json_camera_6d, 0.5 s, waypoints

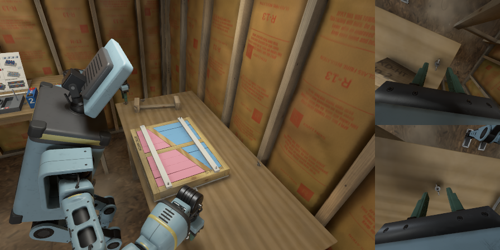R -2 407 796, -4 81 59, -72 -43 54, 44. L -479 -202 1593, -4 81 59, -54 -52 66, 44. Base. Camera 843, 4 -81 -59
{"right": {"position": [-0.002, 0.407, 0.796], "rotation": [-0.695, 0.403, -0.596, -0.718, -0.433, 0.545], "gripper": 0.044}, "left": {"position": [-0.479, -0.202, 1.593], "rotation": [-0.839, 0.293, -0.460, -0.543, -0.515, 0.663], "gripper": 0.044}, "base": [0.000, 0.000, 0.000]}

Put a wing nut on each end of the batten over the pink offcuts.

{"right": {"position": [-0.002, 0.438, 0.821], "rotation": [-0.705, 0.398, -0.588, -0.709, -0.437, 0.554], "gripper": 0.044}, "left": {"position": [-0.478, -0.170, 1.617], "rotation": [-0.850, 0.283, -0.444, -0.524, -0.521, 0.673], "gripper": 0.044}, "base": [0.000, 0.000, 0.000]}
